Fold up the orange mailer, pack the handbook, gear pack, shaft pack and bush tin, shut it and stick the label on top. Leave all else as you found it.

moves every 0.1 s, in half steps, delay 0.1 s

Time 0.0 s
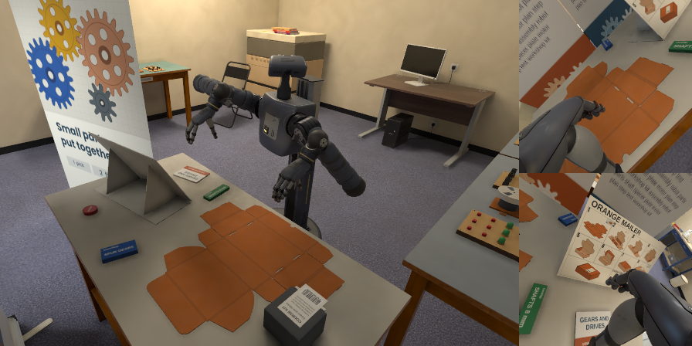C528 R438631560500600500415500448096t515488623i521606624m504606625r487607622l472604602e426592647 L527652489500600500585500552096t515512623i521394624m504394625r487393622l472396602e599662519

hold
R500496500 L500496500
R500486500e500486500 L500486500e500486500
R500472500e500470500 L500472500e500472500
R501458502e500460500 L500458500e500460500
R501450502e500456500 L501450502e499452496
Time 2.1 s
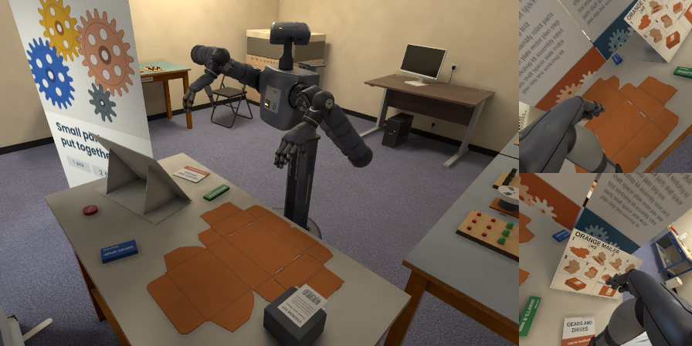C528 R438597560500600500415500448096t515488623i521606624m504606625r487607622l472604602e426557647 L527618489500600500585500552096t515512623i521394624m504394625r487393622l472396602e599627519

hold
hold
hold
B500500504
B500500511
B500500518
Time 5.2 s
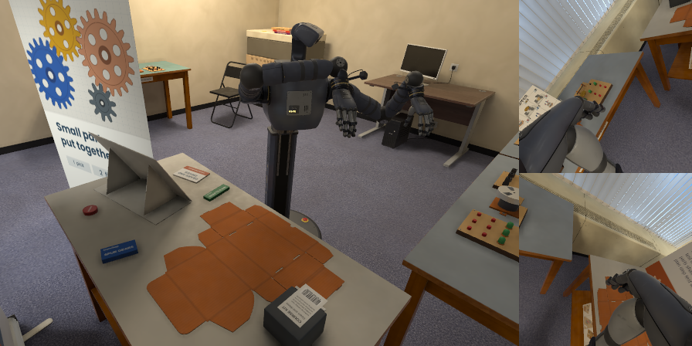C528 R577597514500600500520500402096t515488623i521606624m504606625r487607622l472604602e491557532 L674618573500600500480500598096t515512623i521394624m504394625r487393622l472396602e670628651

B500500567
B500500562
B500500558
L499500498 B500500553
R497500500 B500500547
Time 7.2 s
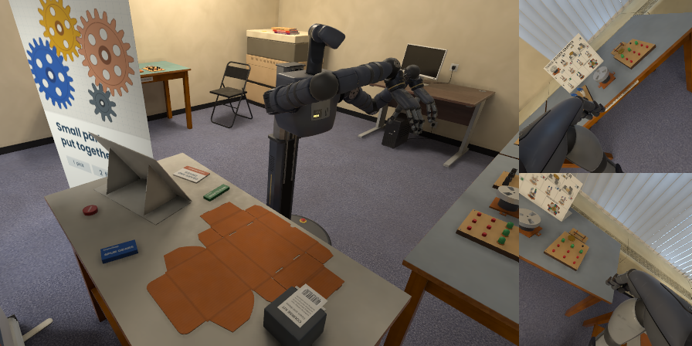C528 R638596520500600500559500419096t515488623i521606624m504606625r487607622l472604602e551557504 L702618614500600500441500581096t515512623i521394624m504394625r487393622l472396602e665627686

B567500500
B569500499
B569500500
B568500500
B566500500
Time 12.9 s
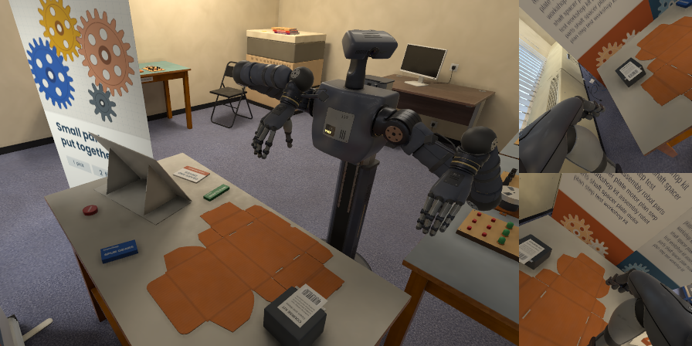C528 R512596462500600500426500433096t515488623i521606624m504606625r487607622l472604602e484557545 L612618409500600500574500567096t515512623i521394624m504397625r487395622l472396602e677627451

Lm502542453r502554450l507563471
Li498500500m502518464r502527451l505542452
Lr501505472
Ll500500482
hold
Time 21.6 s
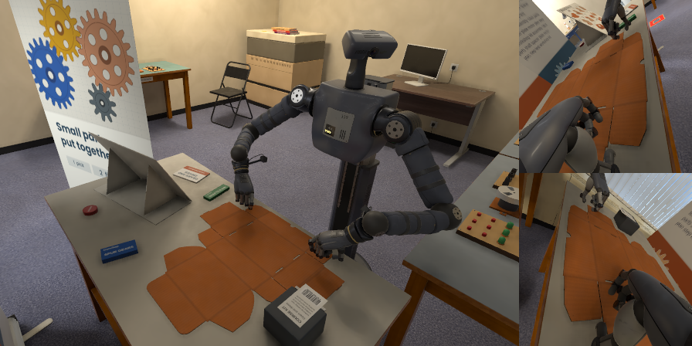C528 R489681506502599490522490403030t516516607i516578608m506544574r490540566l478539560e489642612 L555682436490599503595511471030t516484607i516423608m506456574r490460566l478461559e655649453

R503526498 L495526504
R502522496 L497522502
R503518498 L498516501
R502512499 L498510501
L500506500
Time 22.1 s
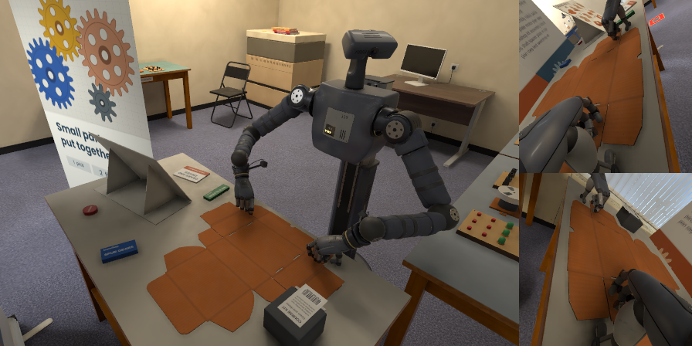C528 R490687505502599490522490403030t516516607i516578608m506544574r490540566l478539560e491644611 L554687437490599503595510472030t516484607i516423608m506456574r490460566l478461559e654651454

L500502500
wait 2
R504502495 L495502506
R509502489 L491502511
R511502487 L489502513
R512500489 L490500510
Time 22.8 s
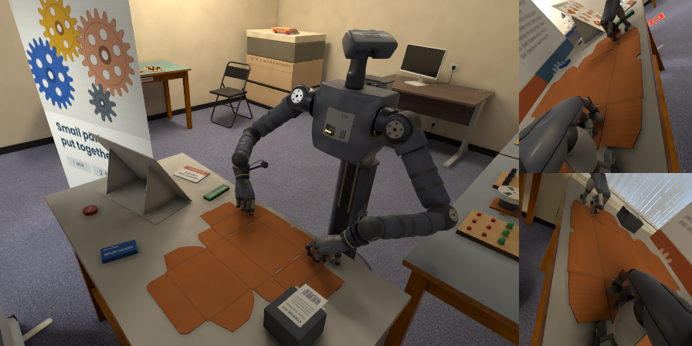C528 R490687504502599490522490403030t516516607i516578608m506544574r490540566l478539560e491645610 L553687438490599503595510471030t516484607i516423608m506456574r490460566l478461559e653651455

R509496491 L492496506
R505492494 L494492505
R505482494t502502499 L494482505t503497499
R508470494499500498500t503502498 L495470506t503497498
R511464492t503503498 L493464510t504496498
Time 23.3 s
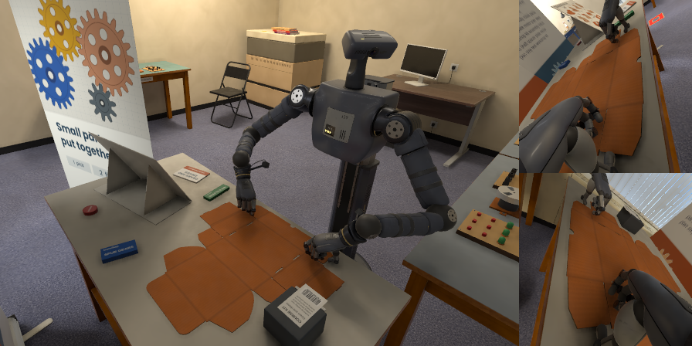C528 R491686503501600490523490403032t513514608i516578608m506544574r490540566l478539560e491645609 L552686439490599502595510471032t514486608i516423608m506456574r490460566l478461559e652651454

R513462488t505503498 L488464514
R517464483t505503498 L484464519t504496498
R522466479t505503498 L481466521
R525472477t505503498 L478472524t504496498
R527478473t505503498 L474476526t505497498
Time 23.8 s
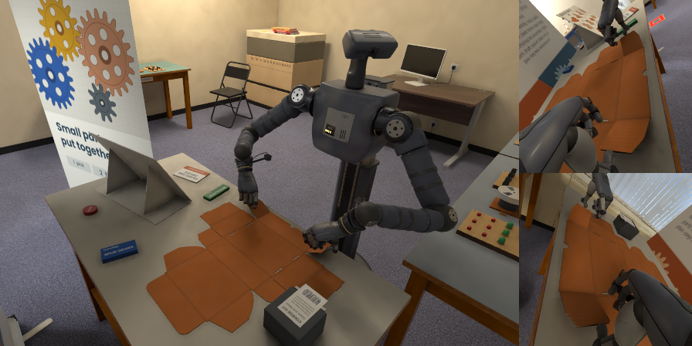C528 R494676501501600490523490403031t514516607i516578608m506544574r490540566l478539560e488644606 L550676441490599502595510471030t514484607i516423608m506456574r490460566l478461559e650650451

R531482471 L472482530
R531488471498502497500 L472488530503498500500
R526492471491506491500t504498500 L473492527510494507500t502501500e480522517
R525494472487512485500t503497500 L474494526517488513500t501503501
R526498474484516482500t502496501 L474498526519484516500t500504501
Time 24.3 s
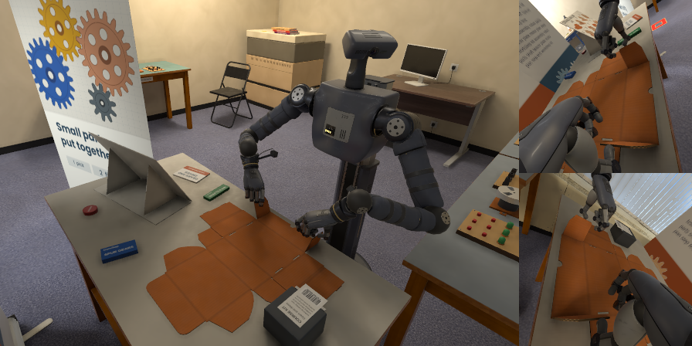C528 R500669494504599488521487403026t518520605i516578608m506544574r490540566l478539560e488646599 L543669448488599505595513473025t518480605i516423608m506456574r490460566l478461559e644652451

R526502474482518481500t501495501 L475502523520484518500t500505501
R524506475482516481500t500495501 L476506522522484516500t500505501
R520506476482516478500 L478512521522484516500
R516512478482518476500t499498500 L478514518523482518500t499503500
R514520482482518476500t498499500 L482520516524482517500
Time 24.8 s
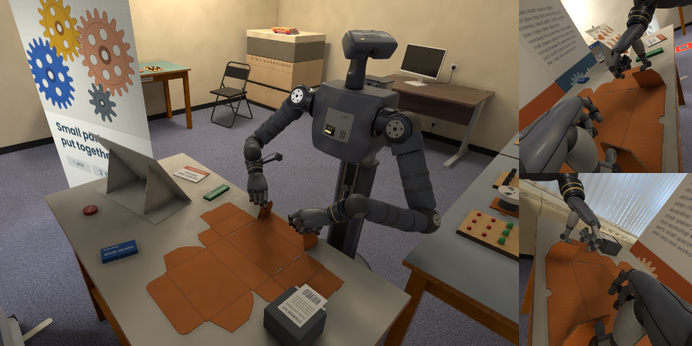C528 R506669486518594471503470405031t519515607i516578608m506544574r490540566l478539560e496653600 L536669455473594520595530491030t518484607i516423608m506456574r490460566l478461559e644659460

R513528483487512485500t498499499 L486526515518486512500t499501500
R514534485494506492500 L486532515509494506500
R514534485498502497500t499500499 L486534515t499500499
R512534486t499500499 L487534512
R511532487 L488532511
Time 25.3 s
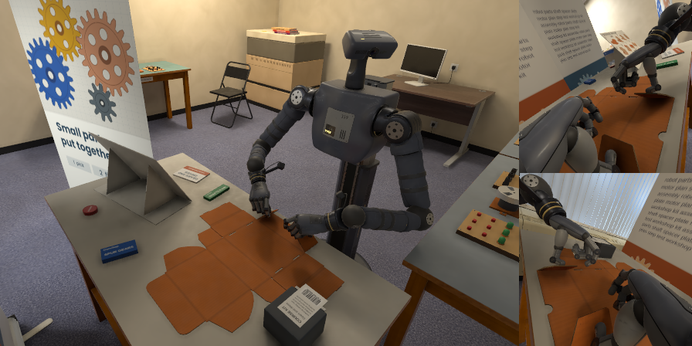C528 R511676481527588461490462408031t517515607i516578608m506544574r490540566l478539560e504659600 L532676459462588530592538504031t517485607i516423608m506456574r490460566l478461559e644664469

R509530491 L491530509t499500499
R506526495t499499499 L495526506
R503524498 L496524505
R502516499
R499510498 L498510501t500501500
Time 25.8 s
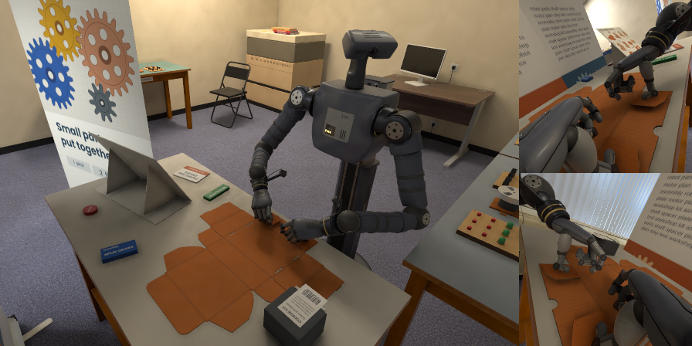C528 R512682479526588460490462408030t515516607i516578608m506544574r490540566l478539560e506661599 L530682461462588529592538504029t515484607i516423608m506456574r490460566l478461559e643665472

R492480503e501500504 L504480492e502500499
R485448513500500500500 L513446483500500500500
R482436520502496506500t501498500 L519436482494504499500t501501500
R483450524505492511500t501499500 L522450482488508494500
R482460523509490513500t501500500 L522460479487510492500t501500500
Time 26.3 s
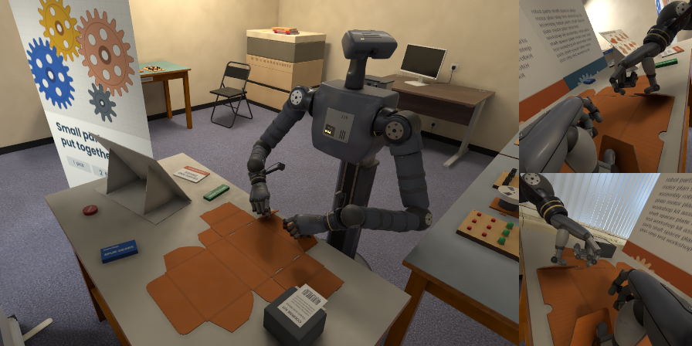C528 R510674482525589462492463408030t515516607i516578608m506544574r490540566l478539560e504659600 L532674459464589528593537502030t515484607i516423608m506456574r490460566l478461559e644663468

R479464522509488513500 L522464476487510492500
R476470525509488513500 L524470475486512491500
R475474528509488513500 L526474474486512491500
R475476528509488513500 L527476476486512491500
R477478526509488513500 L525480477487512492500
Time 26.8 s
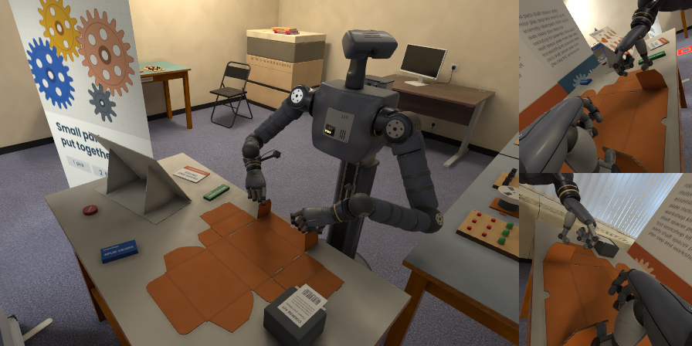C528 R504666489517594472506471405030t516516607i516578608m506544574r490540566l478539560e494651602 L539665452473594519595529489030t516484607i516423608m506456574r490460566l478461559e645656457

R488490518508490511500 L518490487490512493500
R500500510507488507500 L510502497493512493500
R506508508507484507500 L507508507493516493500
R507512510510478510500 L509512509490520493500
R511514512509476513500 L511514509486524491500
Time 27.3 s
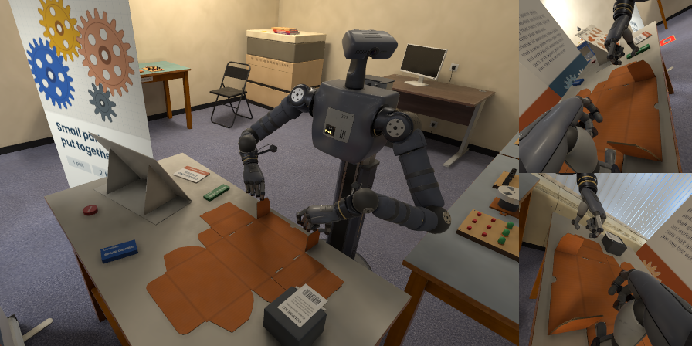C528 R501664494511597481519479404030t516516607i516578608m506544574r490540566l478539560e488645602 L544664449482597512594521474030t516484607i516423608m506456574r490460566l478461559e646651451

R513514511509476513500 L511512509487524489500
R509510509509482509500 L509510509490518493500
R505506504506488505500 L506506505494512495500
R502504503502494503500 L505504504
L501500502500502500500
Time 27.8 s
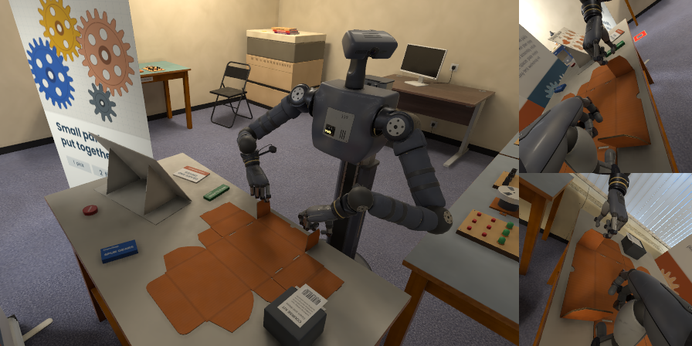C528 R503667497504599490538489408030t516516607i516578608m506544574r490540566l478539560e486643599 L546667451490599505589511456030t516484607i516423608m506456574r490460566l478461559e644649447

L500500500
hold
Rt500503500i500496500 Lt500497500i501504500
R500504500t500505500i500495500 L500504500t500495499i501505500
R500510500i500495500 L500510500
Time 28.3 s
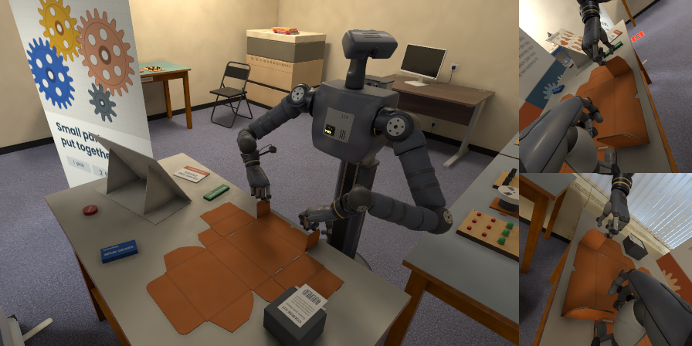C528 R504667497504599490539489408028t516517607i516576608m506544574r490540566l478539560e486643599 L547667451490599505589511455028t516483607i516424608m506456574r490460566l478461559e644649447

R500518500t501504500i501495500 L500518500t500496500i500505500
R502522499i501495500 L500524500t500497500i500505500
R502526499t501502499i501495500 L500526500i500505500
R500526500t500502499i500495500 L498524501t501498500i501505500
R500520500t500503500i500495500 L497520500t501497500i501505500
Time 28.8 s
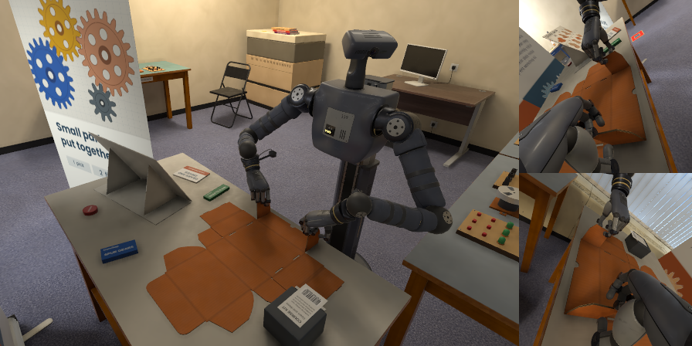C528 R504673497504599490539489408019t517523606i517568608m506544574r490540566l478539560e487645599 L547673451490599505589511455018t516477606i517432608m506456574r490460566l478461559e645650449

R498514501t500503500i500495500m500500501 L499514498t501497500i501505500
R500514500t501504500i501495500 L500514500499502498500t500496500i500505500
Rt501504500i501495500 L500512500t500496500i500505500
Rt501504500i501495500 Lt500496500i500505500
Rt500504500i500495500 Lt501496500i501505500
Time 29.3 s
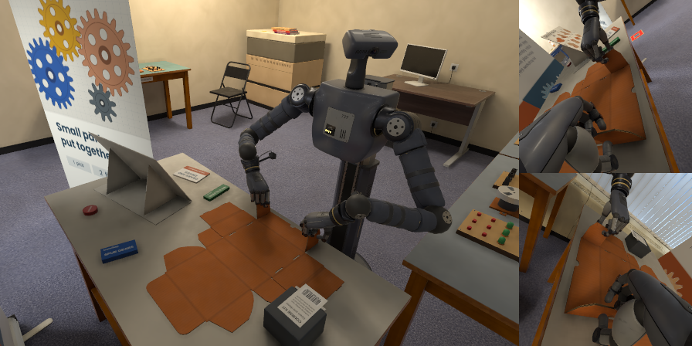C528 R503674496504599489539489409010t518528606i518561608m506543571r490540566l478539560e488645600 L546674451490599504588511455009t517472607i518439608m506457571r490460566l478461559e645650449

Rt500504500i500495500 Lt501496500i501505500
Rt500504500i501495500 Lt500496500i500505500
Rt500504500i501495500 Lt500496500i501505500
Rt500504500i501495500 Lt500496500i501504500
Rt500504500 L502510499t500496500
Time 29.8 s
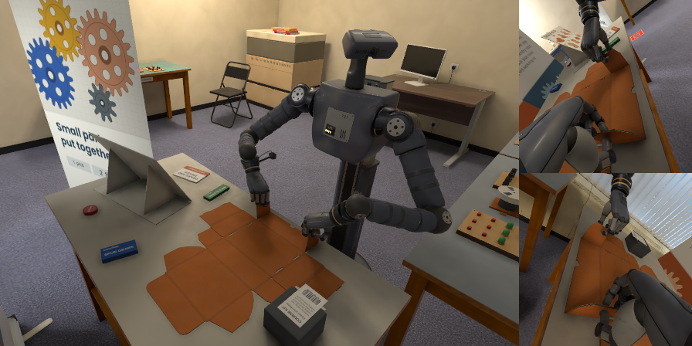C528 R503674496504599489539489409000t518534607i519554608m506543571r490540566l478539560e488645600 L546674451490599504588511455000t518466607i519447608m506457571r490460566l478461559e645650449

Rt500501499i500499499m500500503l501500499 Lt500496500i500501500
Rt500503497i500497497m500500501r500501498l501500498 Lt500501499
Rt501506496i501495496m500500498r500500497l501500497 Lt500498498i500504498m500500503
R501510502m500500497r500500497 Lt501495497i501507496m500499500r500500497l501500497
Rt501508496i501493496m500500497r500500497l501500497 Lt501493496i502508494m500500497
Ri501493497m500500497r500500497 Lr500500497
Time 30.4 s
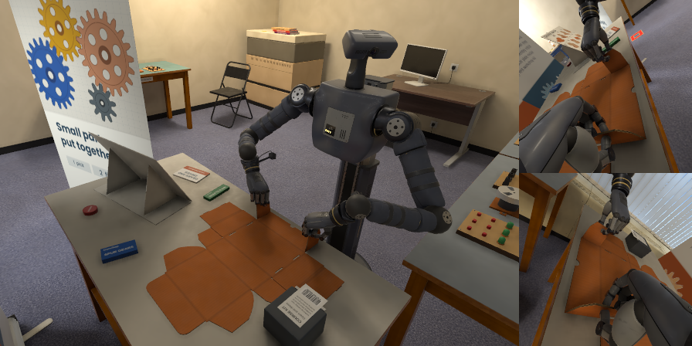C528 R503674496504599489539489409000t517535606i520551607m506544569r490540564l479539557e488645600 L546674451490599504588511455000t518464606i519448608m507457570r490460565l478461559e645650449

Rm500500497r500500497l501500498 Lt501492496i500508495m500500497r500500497l501499497
Rm500500497r500500497l500500498 Li497505498m500500497
R503506498l500500498 L496506505m500500497r500500497e496508508
R509508491m500501498r500501497l500500498 L490508510i500507496m500500497r500500497l500500498
R518512487 L484512516
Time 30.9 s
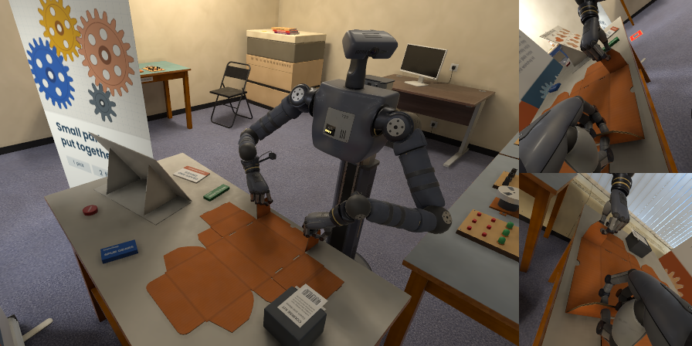C528 R504674496504599490539489408000t517536605i524549607m506544564r490540560l479539554e488645599 L547674451490599504588511454000t516464605i520449608m506456566r490460561l479460555e645651450

R525514487t503507498i497494496l500501499 L484516526t504492497m500499498r500499497l500500498
R530516498 L489516540
R531516519t504506499i498493495r499501499l500501499 L499514553
R521514539 L502510558t504494499r499499499l500499499
R507512554 L499506560
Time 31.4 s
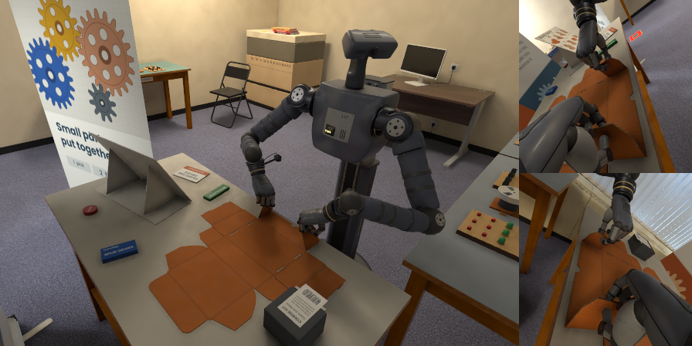C528 R509675494504599490539489409000t515537604i519552608m506546563r490541557l479540552e490647598 L543675458491599504588510454000t515463604i520448609m506455563r490459557l479460552e642654453

R499510553i502492495r500501499l500501499 L496502550i501510493r500498499
R493510542502500499500 L499500533
R494508526 L504498512
R498506514 L509498496
L513498488t504494499i500511492l500499500
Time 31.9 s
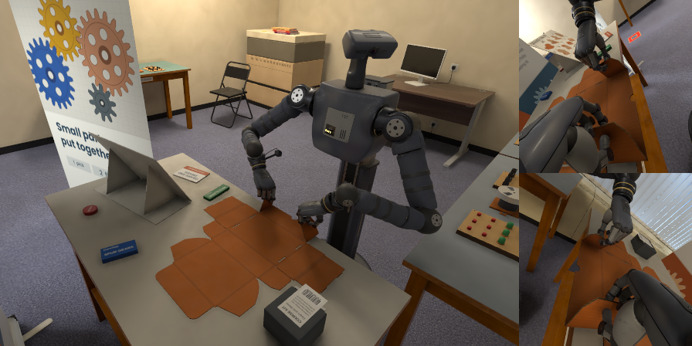C528 R510675505503599490539489409000t515537604i519552608m506545562r490542556l478541551e490644609 L544676470491599504589510455000t516463605i521447610m506455562r490457556l478459551e643656456

R502506503 L513500488
L510502490
R503506500
Rt506505499i502492494r500501500
R501506502
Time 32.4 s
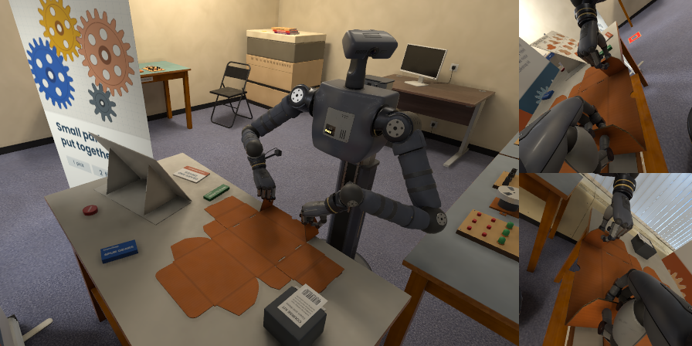C528 R510675506504599490539489409000t515537605i519552608m506545562r490542556l478541551e490644609 L546675468490599504588511454000t516463605i519448609m507455562r490457556l478458551e645655455

hold
R500500500500500500500 L500500500500500500500
hold
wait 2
R500500500500500500500 L500500500500500500500
hold
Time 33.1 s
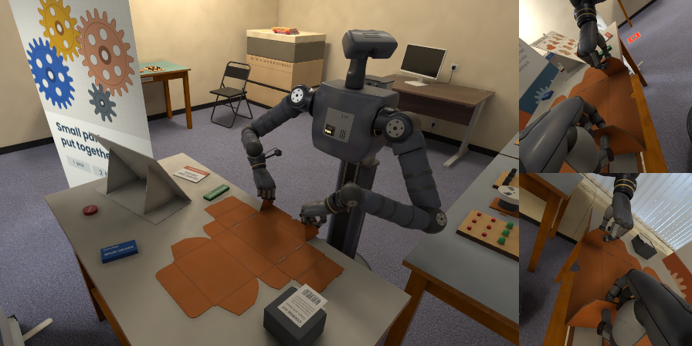C528 R510675506504599490540490409000t516536605i519552608m506545563r490543556l478541551e489644609 L546675468491599504588510454000t516464605i519449609m507455562r490457556l478458551e645654455

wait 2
Rt503504499i501494496 Lt503495499i501507495
R501504502t501501500i500498499 L500504500t501499500i500502499
R501506502500502500500t500499500i500501500 L502508499501498502500t500501500i500499500
R501506502t500497500i499502500 Lt500503500i500498500
Rt500496501i499504500 L500506497500498500500t500504501i499496500
Rt500495500i499505500m500500501 Lt500505500i499495500m500500501
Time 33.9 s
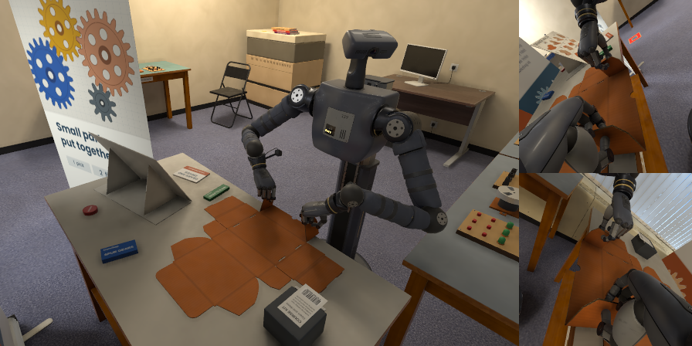C528 R510675506503599490539490409000t516535605i519553608m506545562r490543556l478541551e490644609 L546675468490599505588511455000t516465605i519447609m507455562r490457556l478458551e646654455

Rt500489501i498516500m500499505r500500503l501498502 Lt500512500i498484499m500502505r500502503l500500503
Rt499481505i497522499m500498509r500499504l501498505 Lt499516503i498479499m500501509r500502507l501502505
R498506501t500486502m500499507r500496505l500499504 Lt500515503i498481499m500503510r500500505l501503504
Rt500494499m500498509r500498505l500499503 Lt499507501m500500511r500500503l501502504
Rm500499509r500500504l500501503 Lm499499511r500500502l500501504
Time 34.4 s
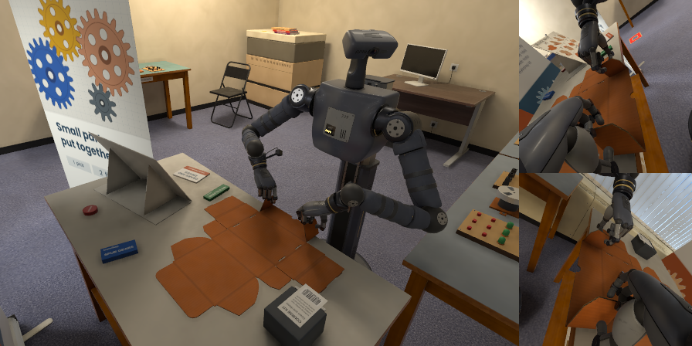C528 R511675506503599490539489409025t515519609i517572608m506544568r490542559l479539554e490644609 L546675468490599504588511455023t515480607i517429608m507456567r490459561l478459555e646655455

Rt500501499m500500509r500501503 Lt500499499l500500503
Rm500502506r500500502l500500503 Lt501500499m499498505r499500502
Rm500501504r500500502 Lr499500502
R501496502r500499501 L500496500i500501500m500498501
R500488500m499500502r500500501l501500501 L500488500m501500498
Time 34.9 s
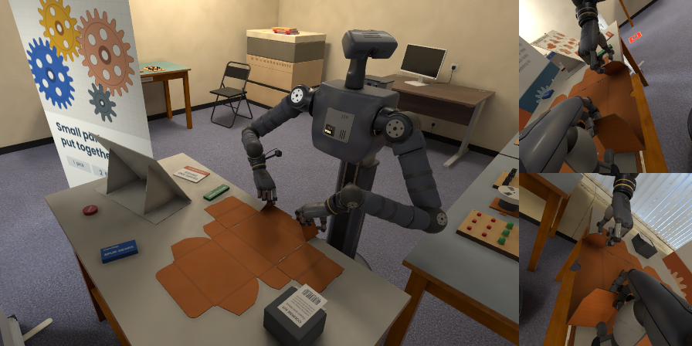C528 R510676506503599490539490409030t516516607i516578607m506544580r490541565l478539559e490644609 L546676468490599505589511455031t516484607i516421608m505455580r490459564l478461559e646655455

R498478501m499500497 L502476499r500501501
R497464502m500500494 L503464498m501502495
R494454502m501499494 L501456494
R478458494500502500500m501500496 L492458479500498500500m500501497
R456470483499504498500 L481470457502496499500
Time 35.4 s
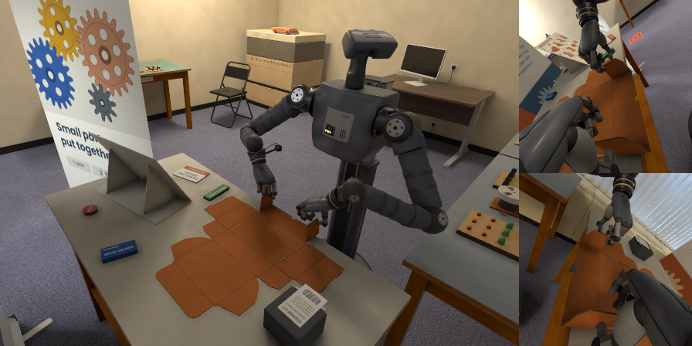C528 R509668507503599490539490408030t516516607i516578607m506544576r490541566l479539560e487642609 L547668467490599504589511455030t516484607i516422608m507456576r490460566l478461559e644653452

R431486469499506498500 L466488433502494499500
R412498460500508500500 L455500414500492500500
R402504457500508500500 L451504405500492500500e452494481
R401504458500508500500 L453504403500492500500
R402504457500510500500 L451502405498490501500
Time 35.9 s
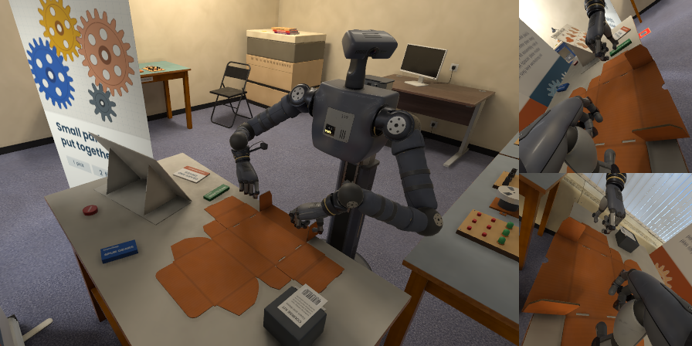C528 R493664500503599490534489407030t516516607i516578607m507544574r490541566l479539560e483639601 L539665451491599504591510460030t516484607i516422608m506456575r490460566l478461559e634650446

R402504457501510502500 L451502405498490501500
R402504457500510503500 L452504406498490501500
R405504457498508501500 L453508408497492500500
R414512463498508501500 L458514417498492501500
R429526470501508502500 L465526431498492501500
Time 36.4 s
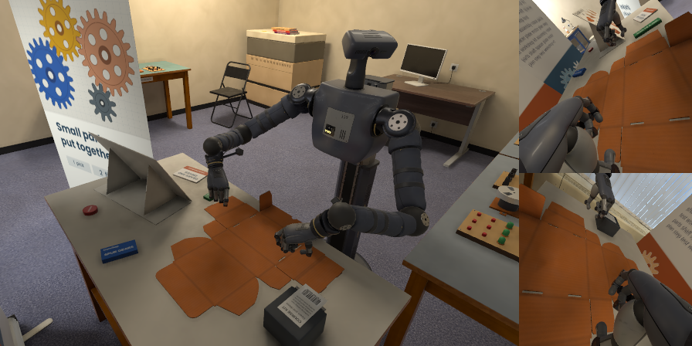C528 R466666488503599490526490404030t516516607i516578607m507544574r490541566l479539560e479637587 L526666425490599504594511467030t516484607i516422608m506456575r490460566l478461559e619645440

R460552482 L479550461
R485568493 L491568484
R499564498 L499564498
R500544500498500501500 L500544500
R500524500 L501524502
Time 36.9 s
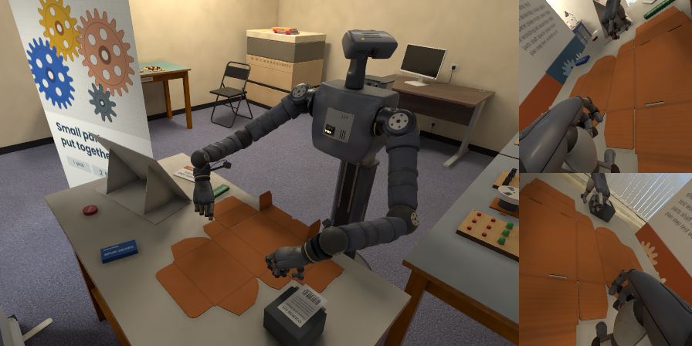C528 R454679482503600490523490403030t516516607i516578607m507544574r490541566l479539560e481638579 L519679413490599503595511471030t516484607i516422608m506456575r490460566l478461559e613645441

hold
hold
hold
hold
R499516496 L498516501500498500500
R500530490 L497532500
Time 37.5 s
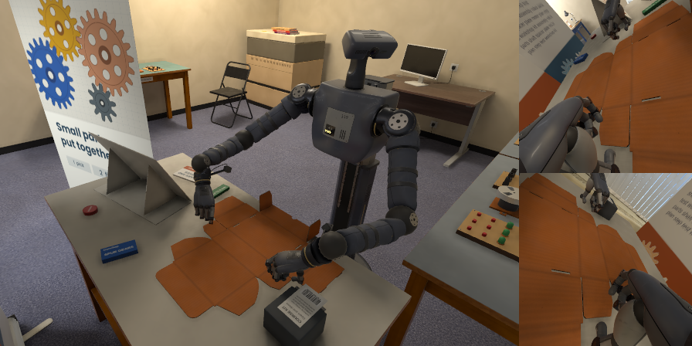C528 R454682482502599490523490403030t516516607i516578607m507544574r490541566l479539560e482640579 L519682413490599503595511471030t516484607i516422608m506456575r490460566l478461559e613646442

R503530490500498500500 L498530501
R504518495 L497518502
R506508495 L495508506
R509502491 L493502510
R509500489 L489502513
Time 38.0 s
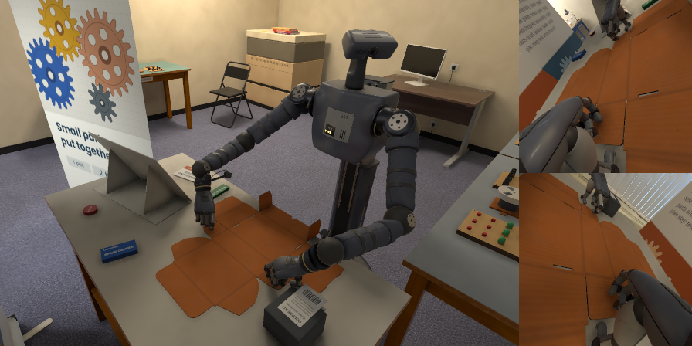C528 R454687480502599490523490403030t516516607i516578607m507544574r490541566l479539560e483641576 L518687414490599503595511472030t516484607i516422608m506456575r490460566l478461559e612648443

R509500489 L488500511
R507496493 L493496507
R505492494t502501499 L494492505
R505480494 L494482505t502498499
R507470493 L493470507t503497499
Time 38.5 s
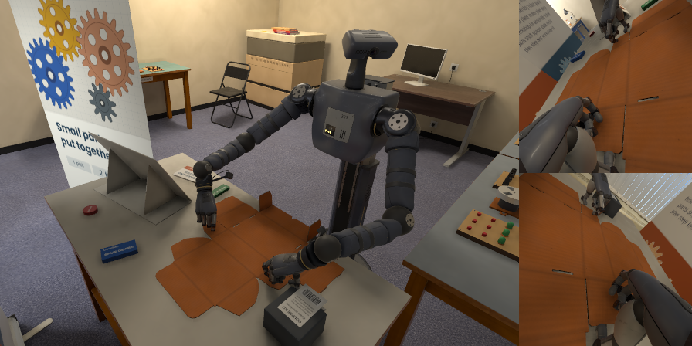C528 R456687479502600490524490403031t514515608i516578607m507544574r490541566l479539560e484641576 L517687415490599502595510472032t514486608i516422608m506456575r490460566l478461559e611648444

R510464490t503502498 L491464511
R513462488 L488462514t504496498
R518464484t504503498 L483464517
R520468480 L479466522
R524472475 L477472526t504497499
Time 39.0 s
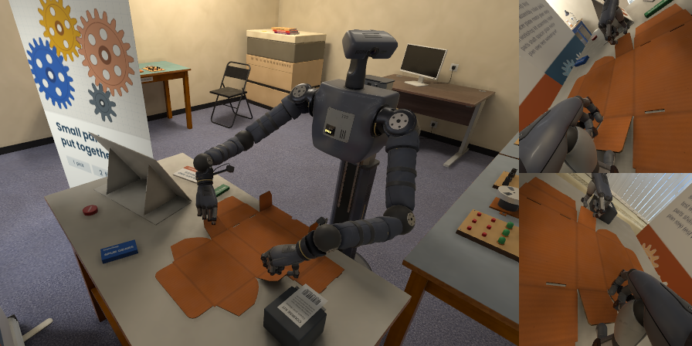C528 R457678477502599490524490403031t515515607i516578607m507544574r490541566l479539560e482639575 L515678417490599502595510472030t515485607i516422608m506456575r490460566l478461559e610646442

R527476473 L474476529t504497499
R529482472t503501499 L471484528t504498499
R528488470499502498500 L471488528503498500500
R526492471494508492500t503499500 L473492527509492506500t503501500
R525496472487512485500t502498500 L473494527517488513500
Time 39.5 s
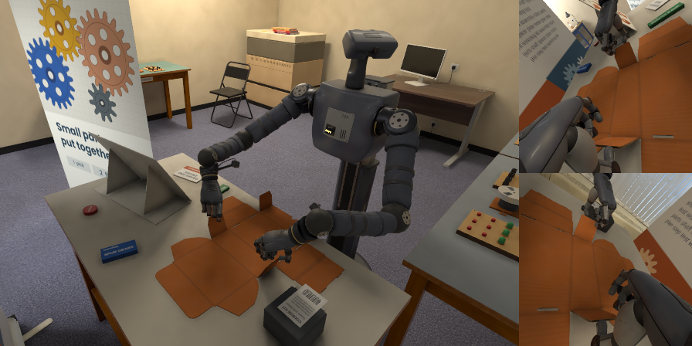C528 R462670472502599490524490403028t516519606i516578607m507544574r490541566l479539560e481637571 L510670422490599502595511472027t517481606i516422608m506456575r490460566l478461559e606645442

R524500475482516481500t501497500 L474498526519484516500t501503501
R524504475483516480500 L475502523520484518500
R522508476483516480500t500496501 L476508522522484516500t500504501
R520512476482516478500t500496501 L478512521522484516500t499504501
R516514478481518477500t499497500 L478514518523482518500
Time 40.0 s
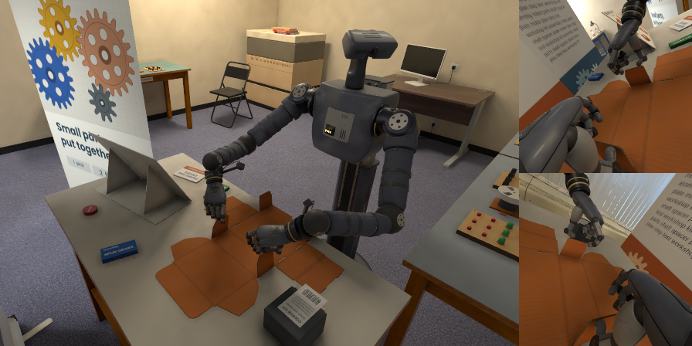C528 R470669464515596475508474404029t518517607i516578607m507544574r490541566l479539560e486643571 L502669430476596517596526488029t518483607i516422608m506456575r490460566l478461559e606650447

R514518482482518476500 L483518514524482517500t499502500
R516528484487512482500 L486526515518488512500t499501500
R514534485494506492500 L486534515509494506500t499500500
R514536485t499500499 L485536513
R512534486 L487534512t499499500
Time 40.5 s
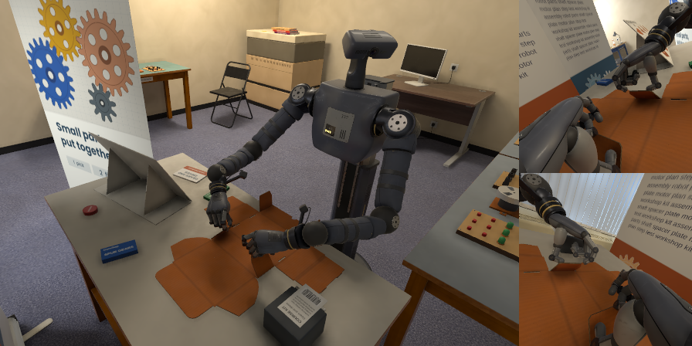C528 R474673459527588461491462408031t517515607i516578607m507544574r490541566l479539560e493650571 L497673434463588529592538504031t517485607i516422608m506456575r490460566l478461559e606656455

R512532489 L488530511
R509530491 L491530509t499499499
R505526494 L495528506
R505522496 L496522505
R503514498 L497514502
